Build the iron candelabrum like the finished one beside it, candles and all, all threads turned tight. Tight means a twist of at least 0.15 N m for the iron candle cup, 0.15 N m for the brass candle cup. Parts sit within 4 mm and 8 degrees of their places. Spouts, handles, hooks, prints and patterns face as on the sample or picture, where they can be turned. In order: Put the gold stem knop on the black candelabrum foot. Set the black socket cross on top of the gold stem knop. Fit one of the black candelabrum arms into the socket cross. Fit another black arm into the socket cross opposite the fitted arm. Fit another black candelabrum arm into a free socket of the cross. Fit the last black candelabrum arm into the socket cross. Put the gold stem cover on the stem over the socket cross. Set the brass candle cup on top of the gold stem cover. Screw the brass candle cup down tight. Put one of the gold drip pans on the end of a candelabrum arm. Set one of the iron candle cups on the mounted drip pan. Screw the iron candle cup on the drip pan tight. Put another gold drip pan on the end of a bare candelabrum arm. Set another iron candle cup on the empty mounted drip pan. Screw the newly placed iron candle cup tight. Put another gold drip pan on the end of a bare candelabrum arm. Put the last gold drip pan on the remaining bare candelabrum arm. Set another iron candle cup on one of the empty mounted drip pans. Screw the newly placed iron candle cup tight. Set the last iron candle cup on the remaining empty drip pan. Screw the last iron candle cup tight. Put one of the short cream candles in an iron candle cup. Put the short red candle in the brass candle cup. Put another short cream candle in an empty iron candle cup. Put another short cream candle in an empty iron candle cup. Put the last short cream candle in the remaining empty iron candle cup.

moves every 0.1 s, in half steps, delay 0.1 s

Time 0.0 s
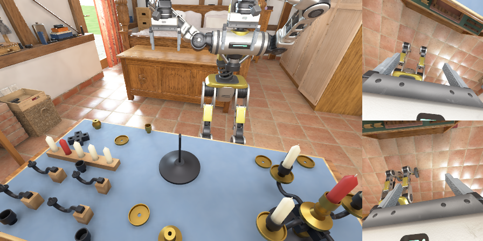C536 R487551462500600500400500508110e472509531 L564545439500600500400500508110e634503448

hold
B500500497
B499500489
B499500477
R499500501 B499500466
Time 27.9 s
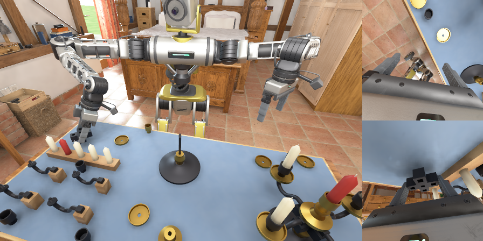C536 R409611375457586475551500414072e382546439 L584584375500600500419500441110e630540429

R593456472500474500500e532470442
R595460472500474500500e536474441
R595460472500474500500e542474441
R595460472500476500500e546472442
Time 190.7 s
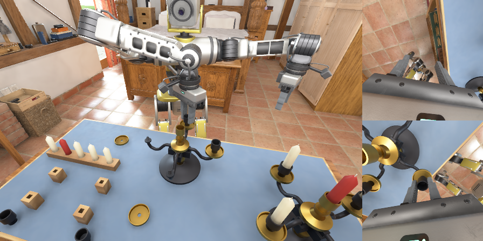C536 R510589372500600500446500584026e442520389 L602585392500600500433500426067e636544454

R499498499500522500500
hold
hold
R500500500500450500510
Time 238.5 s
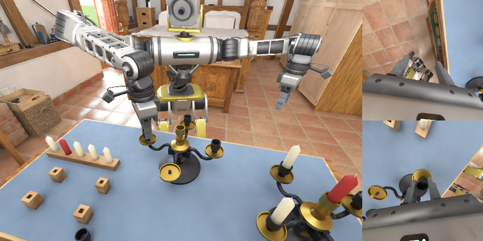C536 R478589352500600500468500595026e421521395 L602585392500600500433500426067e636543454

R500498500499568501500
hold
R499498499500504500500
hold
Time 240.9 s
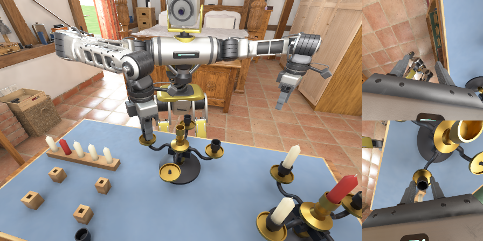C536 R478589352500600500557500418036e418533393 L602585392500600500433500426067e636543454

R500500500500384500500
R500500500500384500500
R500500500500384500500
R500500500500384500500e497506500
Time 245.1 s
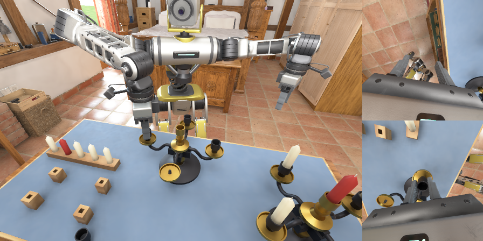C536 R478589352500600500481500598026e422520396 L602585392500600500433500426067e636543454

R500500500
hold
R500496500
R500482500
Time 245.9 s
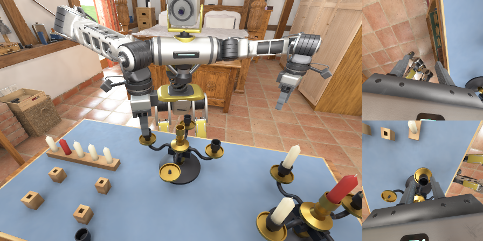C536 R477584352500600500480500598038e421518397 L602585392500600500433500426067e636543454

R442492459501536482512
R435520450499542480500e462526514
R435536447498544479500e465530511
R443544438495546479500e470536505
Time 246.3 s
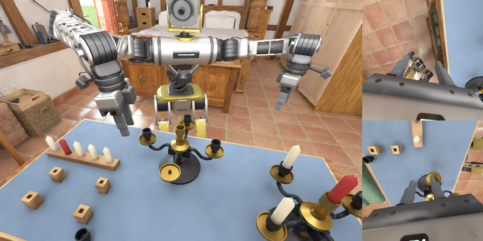C536 R465579342514599499507500600038e414521400 L602585392500600500433500426067e636543454

R450548431492546479500e480536498
R458550422491546478500
R465548418489546479500
R472546413487546482500
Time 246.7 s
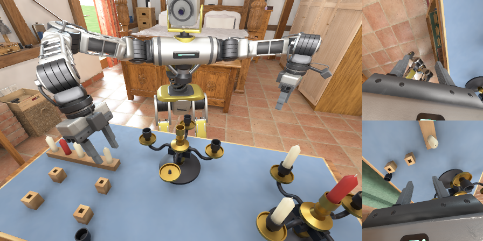C536 R454589327528595487541500591050e409530399 L602585392500600500433500426067e636543454

R477546410484546482500
R480544410483546484500
R483542413483542486500
R489534424486536489500e535528472
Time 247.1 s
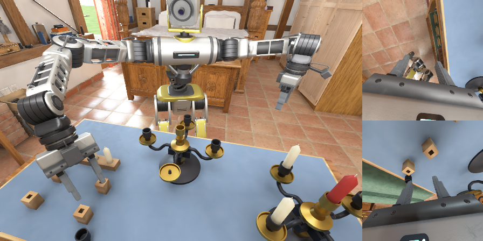C536 R449599307533588467571500571050e412539394 L602585392500600500433500426067e636543454

R494526439488528492500
R499516458490518496500
R501510476493510499500
R501504490496506499500
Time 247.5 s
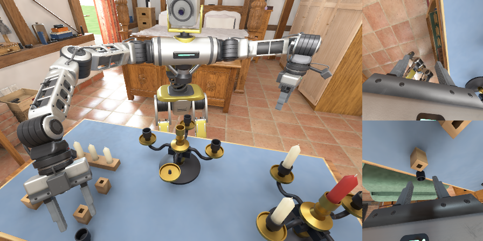C536 R447605294530583453584500554050e419545389 L602585392500600500433500426067e636543454

hold
R500500500500500500500
hold
hold
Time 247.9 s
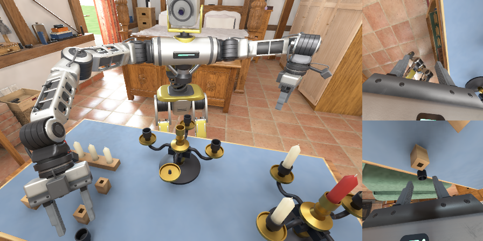C536 R447606292529582451586500551050e419546389 L602585392500600500433500426067e636543454

hold
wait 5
R503514494
R505528489
R507536484
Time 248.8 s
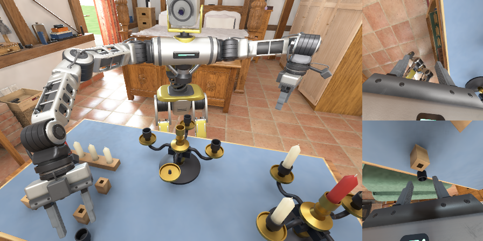C536 R447608292529582451586500552050e420547389 L602585392500600500433500426067e636543454

R508536483
R505528489
R504516493
R503508497
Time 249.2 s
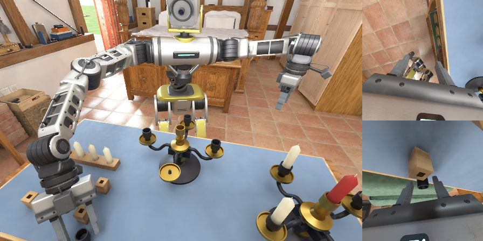C536 R449614289529582451586500552050e426553386 L602585392500600500433500426067e636543454

hold
R500500500
hold
R499500499500500500460
R500500500500500500460
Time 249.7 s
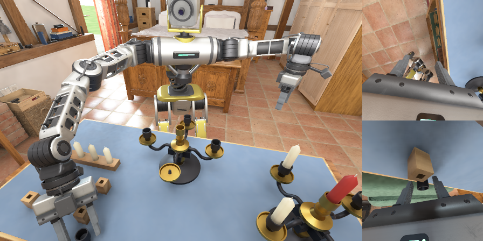C536 R449615288529582451586500552050e427554386 L602585392500600500433500426067e636543454

R501500501500500500460
R499500501500500500490
R499500499500500500490
R500500500500500500490
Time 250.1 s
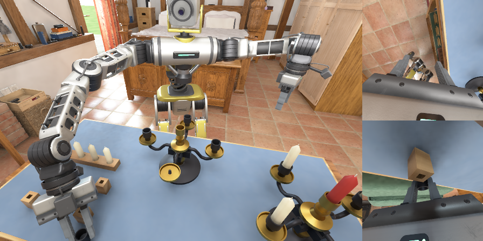C536 R449615288529582451586500552026e427554386 L602585392500600500433500426067e636543454

hold
hold
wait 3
R504482501500496500500
R513462507500488500500
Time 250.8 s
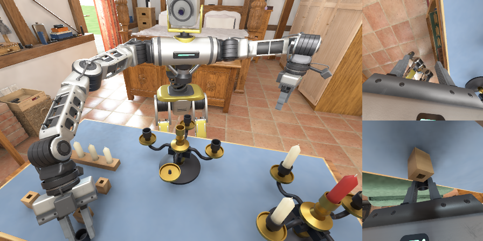C536 R449615288529582451586500552026e427554386 L602585392500600500433500426067e636543454

R537448519500472500500
R559446531500458500500
R576444539501446499500e507472498
R583442546501438499500
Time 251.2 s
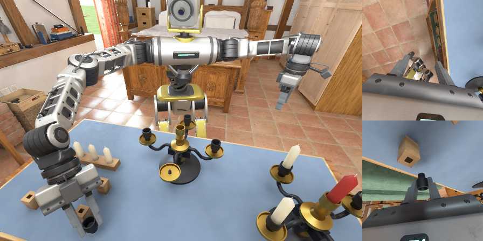C536 R457605293538582457574501568026e425549387 L602585392500600500433500426067e636543454

R588442547500436500500
R585444547500438500500
R582444547501438499500
R578446546501440499500
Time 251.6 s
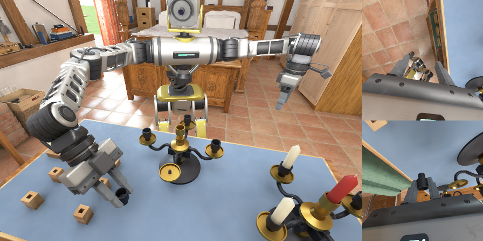C536 R475593303554582480534500594026e430545385 L602585392500600500433500426067e636543454

R566454540500448500500
R552464532500458500500
R533476520500472500500
R520486511500484500500
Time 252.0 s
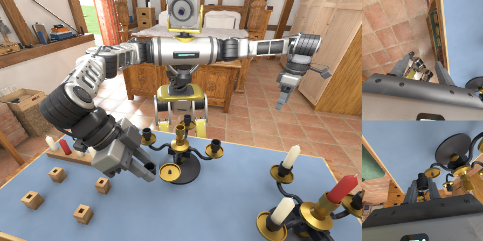C536 R488583312557582501498500600026e445543382 L602585392500600500433500426067e636543454

R509494505
hold
hold
hold
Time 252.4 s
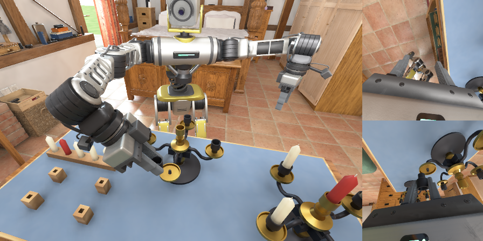C536 R492581314557582507487500599026e450543381 L602585392500600500433500426067e636543454

hold
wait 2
R510504507
R519508515
R525510520
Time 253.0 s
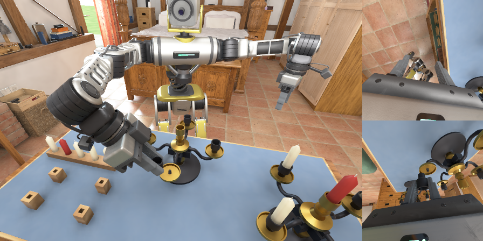C536 R493581315557582507488500599026e448542382 L602585392500600500433500426067e636543454

R526512522e472488504
R522510518e483488503
R512506511501500501500e492496503
R506508505
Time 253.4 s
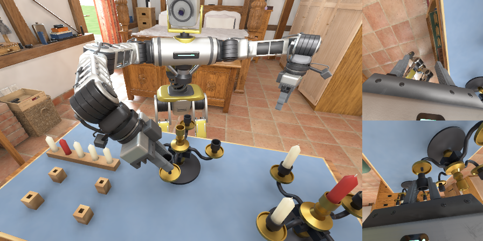C536 R498583319557582507488500599026e441540383 L602585392500600500433500426067e636543454

R501514501
R500518500
R500516500
R500516500
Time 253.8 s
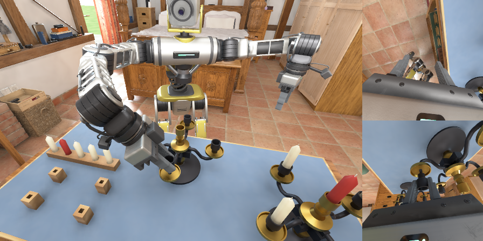C536 R499586320556582508487500599026e441542383 L602585392500600500433500426067e636543454

R500514500
R500508500
hold
hold
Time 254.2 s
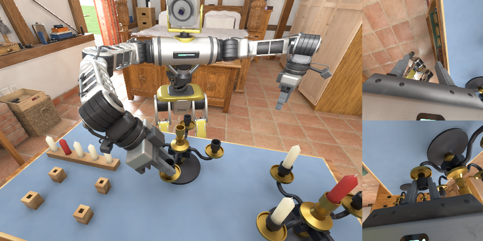C536 R499589320557582507487500599026e440543383 L602585392500600500433500426067e636543454

R499502499500500500516
hold
hold
hold
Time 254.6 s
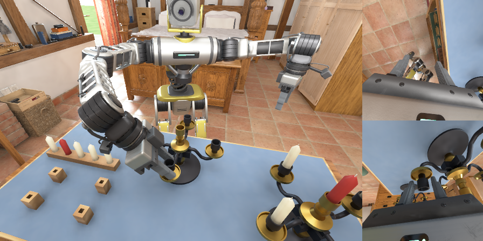C536 R499589320557582507487500599042e440543383 L602585392500600500433500426067e636543454

R499500501499494510500
R497500500496482524500
R499500501494470536500
R497500500490458537500
